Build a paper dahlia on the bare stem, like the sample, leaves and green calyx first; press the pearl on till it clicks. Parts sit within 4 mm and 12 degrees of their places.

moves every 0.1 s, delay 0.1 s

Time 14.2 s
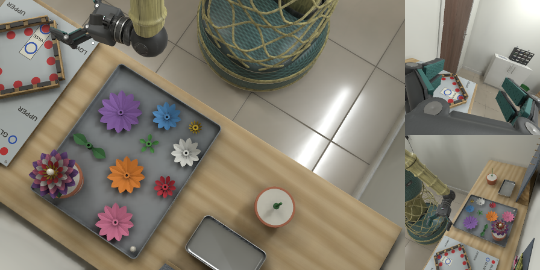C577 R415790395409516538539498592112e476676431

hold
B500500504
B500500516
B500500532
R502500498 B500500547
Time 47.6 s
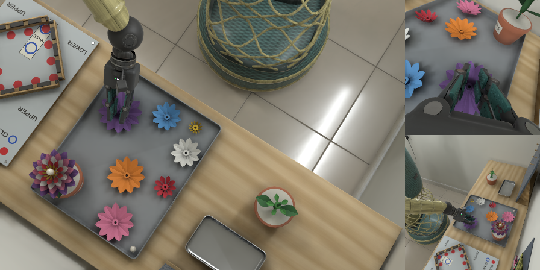C577 R443836343483573434403500525020e408699441

hold
hold
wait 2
R502492499
R505484497
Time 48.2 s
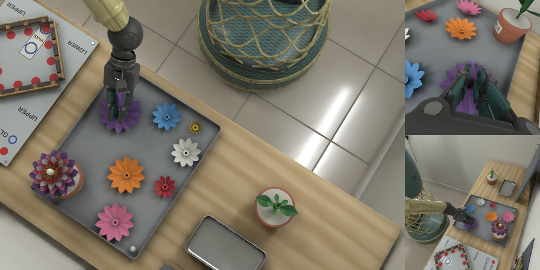C577 R443835343483573434403500525014e408698441

R512479493
R520477489500499500500
R528476483500497500500
R534475478500497500500
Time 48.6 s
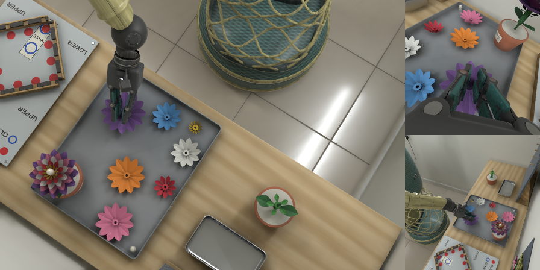C577 R449826339484573434403500524014e417689439

R540476475500497500500
R543478473500496500500e538479477
R544478472500496500500e539481478
R544479473500496500500e541482478
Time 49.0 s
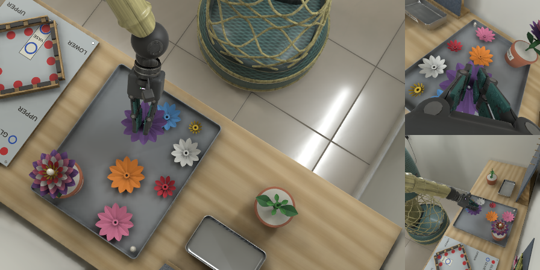C577 R465817328487573433402500519014e433680429

R544480473500496500500e543482479
R544480472500496500500e544484481
R544480472500497500500e546485483
R544480473500497500500
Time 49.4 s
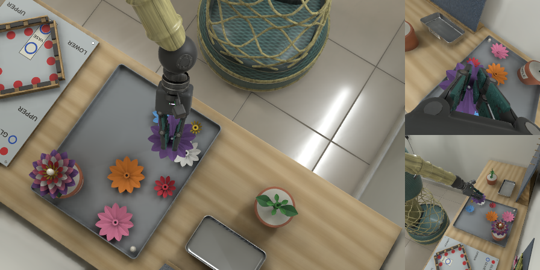C577 R484808316490573433401500514014e453672420

R544479473500496500500
R544480472500496500500
R544480472500496500500
R544480473500496500500
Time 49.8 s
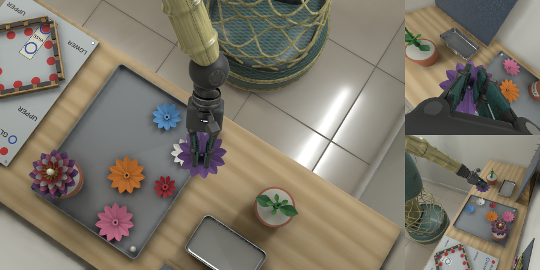C577 R503799304494574433400500509014e477666415

R544480473500497500500e558492494
R543480473499497500500e563494496
R542481473499496499500e559497497
R543481473500496500500e524504492
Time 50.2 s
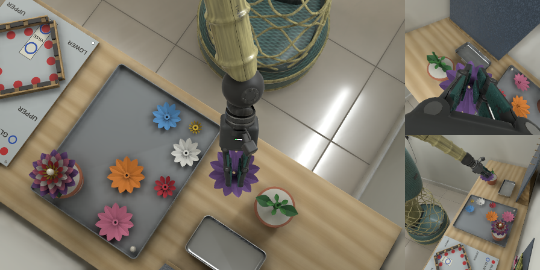C577 R521791292497573432400500504014e505663413

R539484475500497500500e489511486
R531491478500498499500e483514484
R526497482500498499500
R526502486499498500500
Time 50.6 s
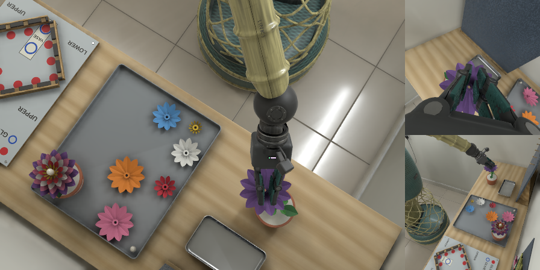C577 R537785281500574432400500500014e501669407

R520510489499498500500
R512516492
R506518495500499500500e510509490
R503515498e500508491
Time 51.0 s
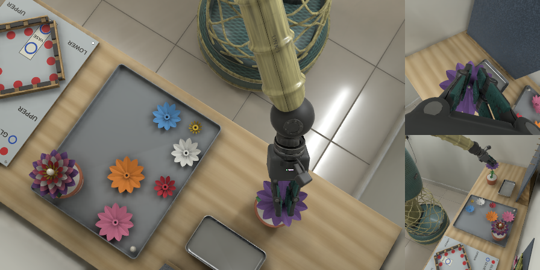C577 R544790277502573432400500498014e507673402

R501508500e496505494
Re498502498
R500500500
hold
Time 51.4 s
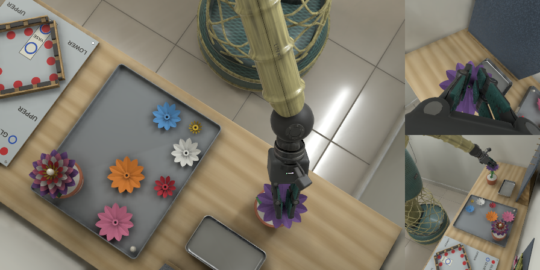C577 R544794277502573432400500497014e506674400

hold
hold
R500501500
R500503500
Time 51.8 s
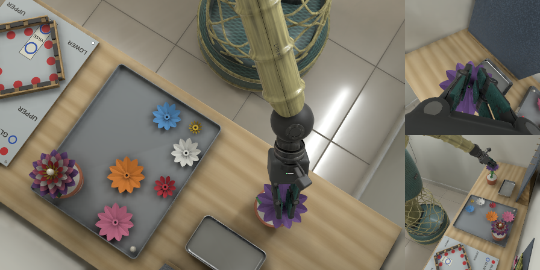C577 R544794277502573432400500497014e506674400

R500505500
R500505500
R500508500e498504496
R500511501e491508493
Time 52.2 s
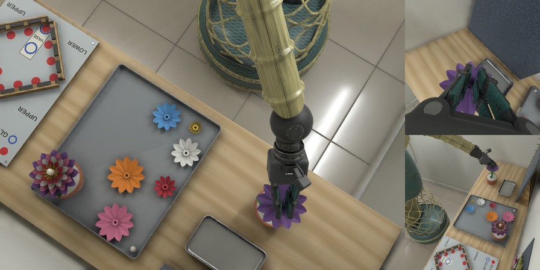C577 R545796277502573432400500497014e506675399

R500516500e486512489
R500518500e489512489
R500517500
R500514500
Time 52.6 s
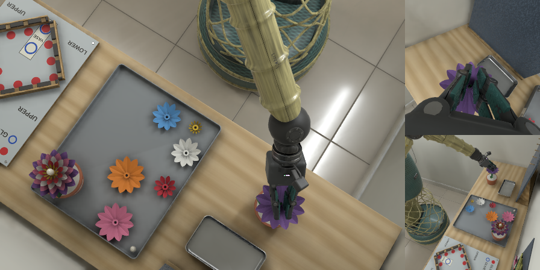C577 R544803277502573432400500497015e503680395

R501510500
R500506500
R500503500
R500501500500500500507
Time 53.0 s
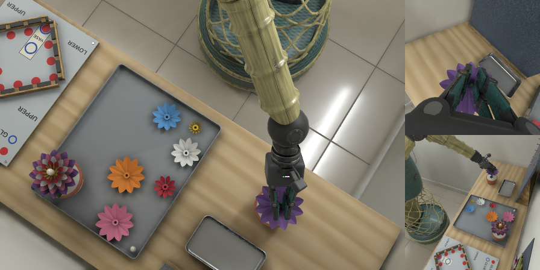C577 R545806277502573432400500497014e503682393

hold
hold
hold
hold
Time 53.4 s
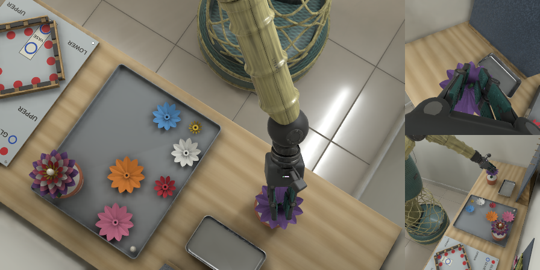C577 R544807277502573432400500497021e503682393

hold
R500494505
R500488511
R499480517
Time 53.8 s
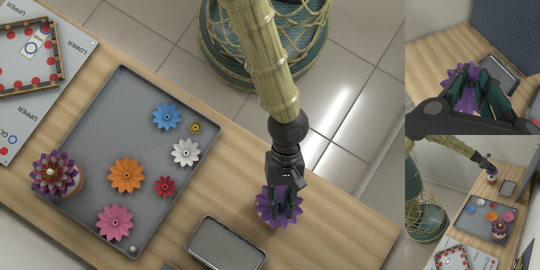C577 R544804279502573432400500497022e502680395

R498476520
R496479519e493481519
R493484515500501500500
R487489510500502500500
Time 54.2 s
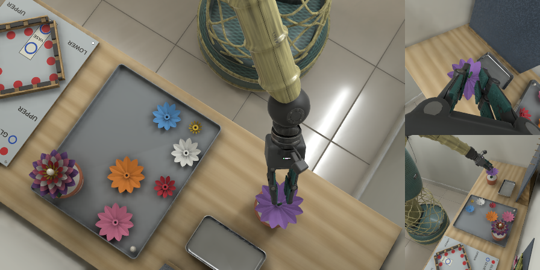C577 R543795286501573432400500498022e500672403

R482493508500502500500
R478496504500502500500
R474501502500502500500
R469506499499503500500e477504499
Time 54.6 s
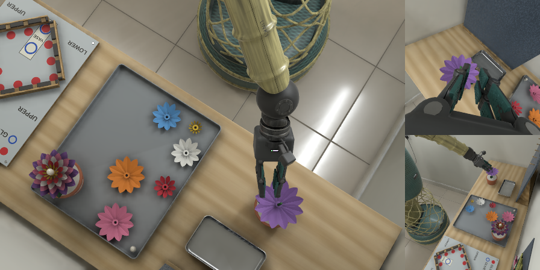C577 R534794289499573432400500501022e495669406

R465509496499503500500e472508496
R460513492499504500500e470512494
R456516490499504500540e469515492
R454518489499505500540e468517491
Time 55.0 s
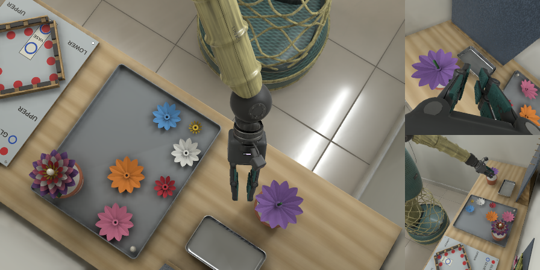C577 R517799286496572431400500506028e482674404

R453518489499505500540e467518492
R452519489499505501540e468519492
R452519489499505501540
R453518488499505500532
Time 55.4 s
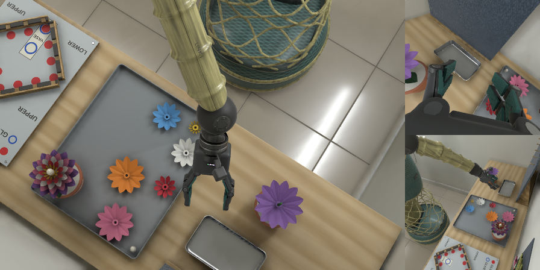C577 R496807281490571430401500513101e469682400

R452519489498504500500
R452519489498504500500
R452519489499505500500
R453518489499505500500
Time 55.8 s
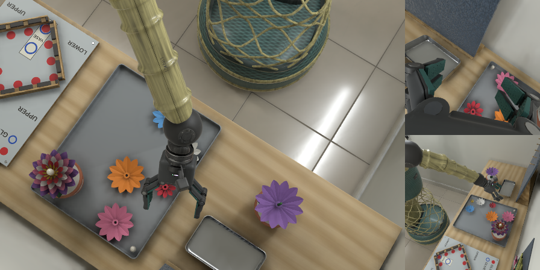C577 R475816277486570430402500520110e457691398

R454518489499505501500e475524496
R451519489499505501500e475525497
R452519489498505500500e477524497
R457517490498504500500e481522497
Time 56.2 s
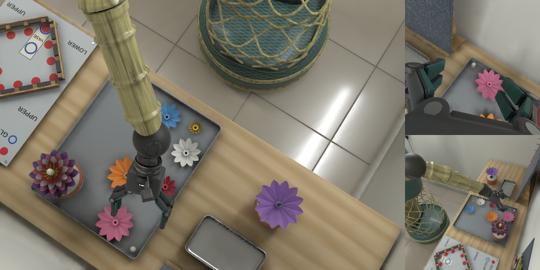C577 R455824272481569430404500527110e447701397

R463514491499504501500e484519497
R472511494e488515498
R482507495e492510499
R492504498e496505500
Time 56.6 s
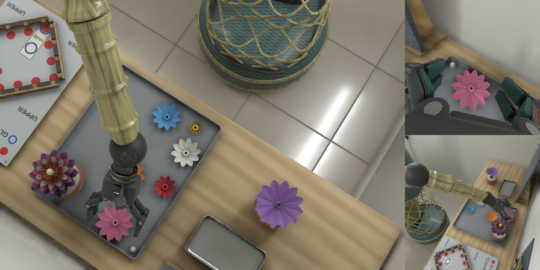C577 R442830269478568430405500530110e442708396

Re499501500
hold
hold
hold
hold
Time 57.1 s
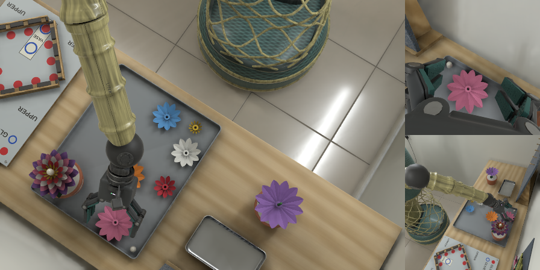C577 R441830269478568430405500530110e442708396

hold
R501499500
R501500500
R501500500
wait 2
R500504500
R499508500
R499511500
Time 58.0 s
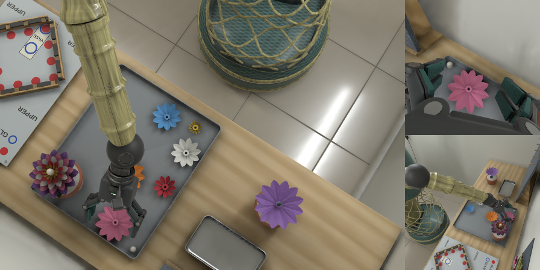C577 R442831269478568430405500530110e441709395

R499512501
R500511501
R500508500
hold
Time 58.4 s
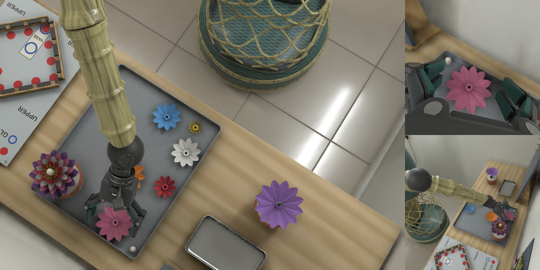C577 R441836269478568430405500530110e439713394

hold
hold
R500500500500501500492
hold
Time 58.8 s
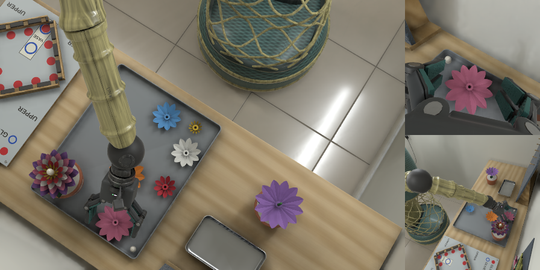C577 R441836269477568430405500531109e439713394

hold
hold
R501499501500500500497
hold
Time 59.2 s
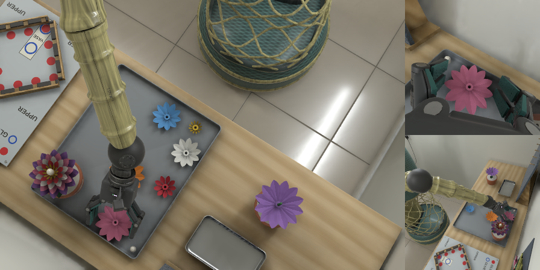C577 R441836269477568430405500531099e440713394

hold
R500500500
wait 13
R505493498
R511486495
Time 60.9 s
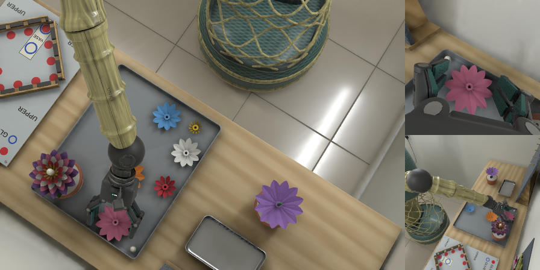C577 R442835269477568430405500531099e440712394

R519480495500498500500
R525477496500497500500
R532475498500497500500
R539474500500496500500
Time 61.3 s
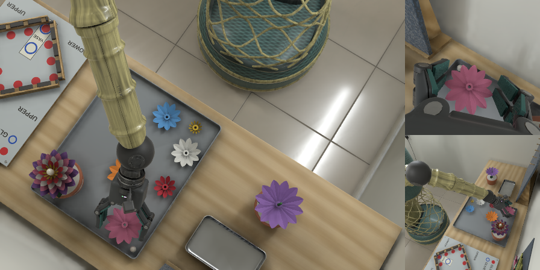C577 R452826267480568430404500528099e448704394

R545474502500496500500
R547474505500496500500e523477504
R548475506500495500500e523478504
R548477506500495500500e525478504
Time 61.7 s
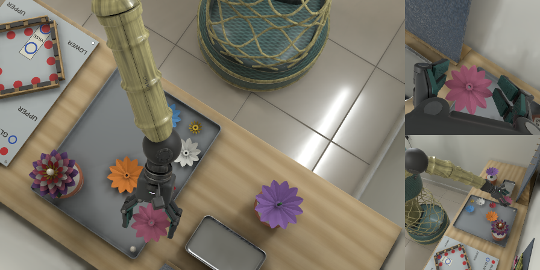C577 R471815268484568428402500521099e458694395

R549477506500495500500e528478504
R549477506501495500500e528479505
R549477507501495500500e530479505
R548476507500495500500
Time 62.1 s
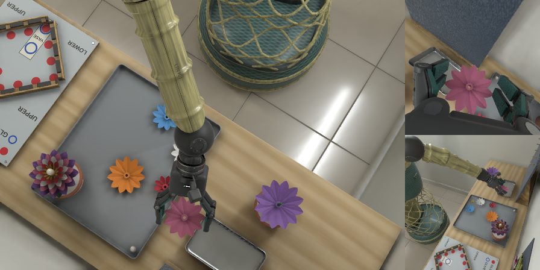C577 R492805271489568428401500514099e470685397

R549477506500495500500
R549477506500496499500
R549477506500496500500
R548477507500495500500e534483509
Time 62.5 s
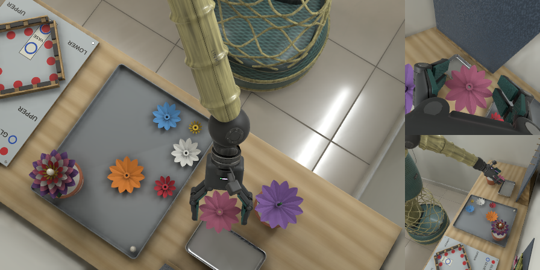C577 R513795273494568427400500508099e485677400

R547478507500495500500e531485509
R544480506500496500500e529487509
R539486505501496500500e526491506
R535491504
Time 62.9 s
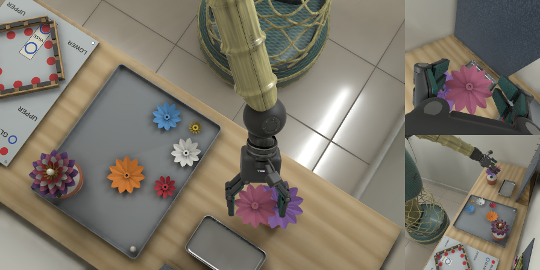C577 R532787276499568427400500502099e498671404

R529497504500497500500
R524503503
R517510502500498499500
R512515501500498499500
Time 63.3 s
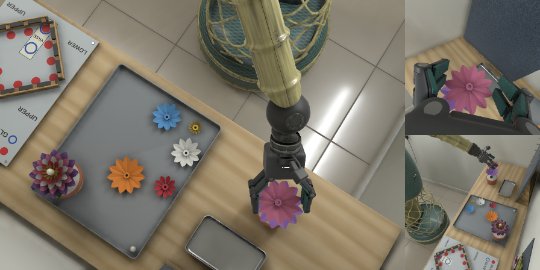C577 R543788277501568427400500499099e504672403

R507516501
R503515501
R501509501
hold
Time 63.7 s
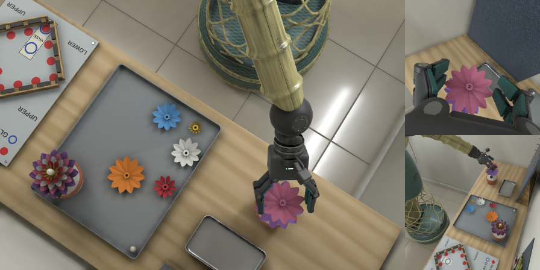C577 R545794277502568427400500497099e502675399

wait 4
R500500500
hold
hold
R499501500
R499501500
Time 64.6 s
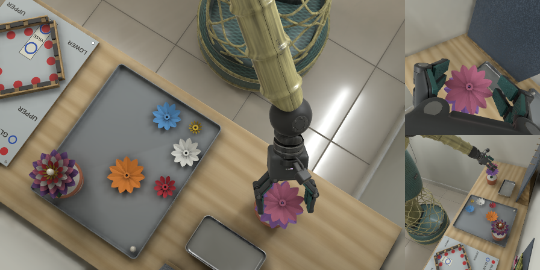C577 R545794277502568427400500497099e502675399

R499502500
R500504500
hold
R500503500
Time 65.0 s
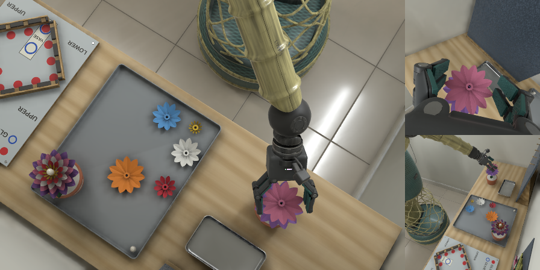C577 R544795277502568427400500497099e501676399

R500502500
R500502500
R500502500
R500502500
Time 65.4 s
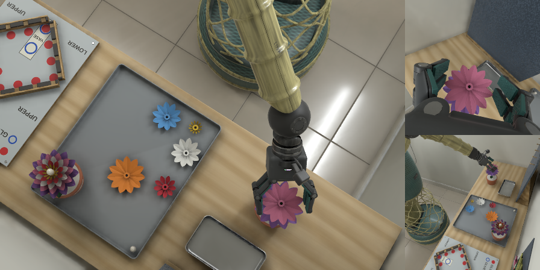C577 R544796277502568427400500497099e501677398

hold
R500500500
hold
hold
R501503500
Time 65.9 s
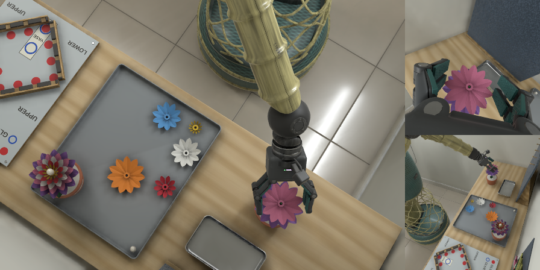C577 R544797277502568427400500497099e501677398

R501507500
R500512500
R500514500e490511491
R500513501
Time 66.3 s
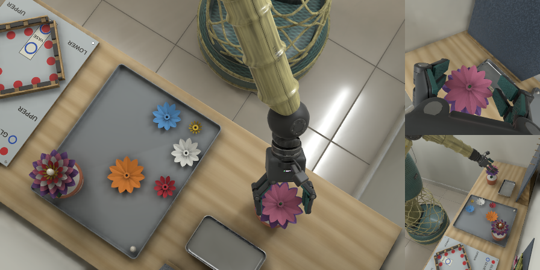C577 R545801277502568427400500497099e498680395

R500511500
R500508500
R500505500
R500502500
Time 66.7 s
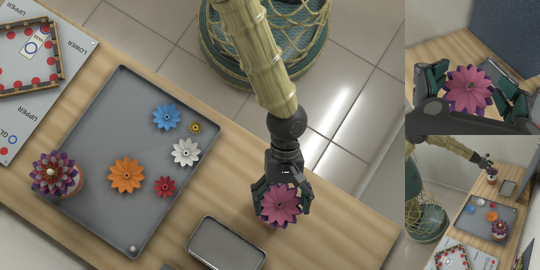C577 R544805277502568427400500497099e497683393

R500501501500500500507
hold
hold
hold
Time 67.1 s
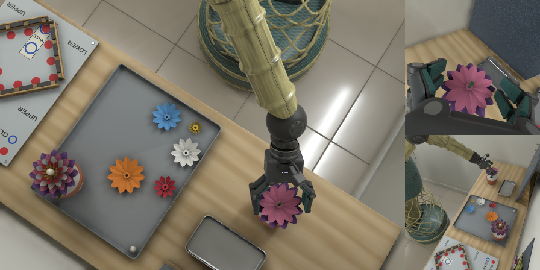C577 R544805277502568427400500497106e496683393

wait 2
R500494505
R500488510
R499485513
R497487514500499500500
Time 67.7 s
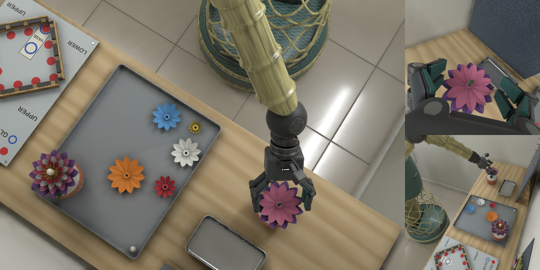C577 R544802280502568427400500497106e496679396

R493492514500497500500
R489496514500495500500
R485500514501494500500
R482503514501493500500
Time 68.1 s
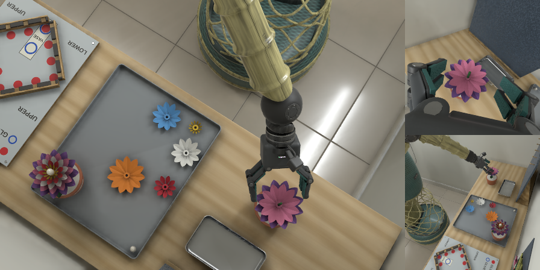C577 R541799286506568427400500492106e488676400

R479507515501492500500
R475511516501491500500
R471514516501490500500
R469517517501489501500
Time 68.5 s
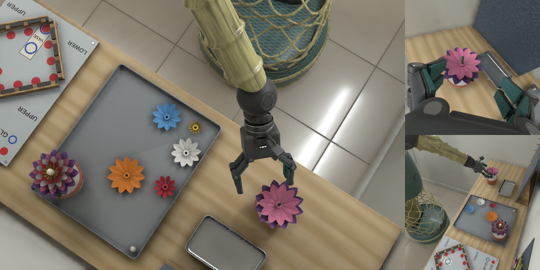C577 R531803293514569429402500480106e469680403

R465521518501488501500
R462523519501487500485
R459525520501486500500e434532515
R458525520501485500500e436534518
